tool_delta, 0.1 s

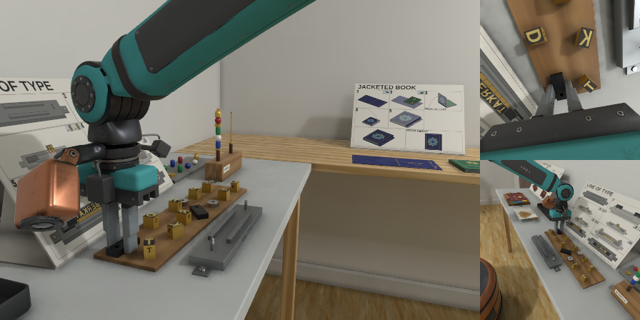R -178 240 486, 0 100 0, 92 0 -38, 22. Camera 262, 0 22 98, 100 -1 0

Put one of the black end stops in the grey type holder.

R501501487500500500478
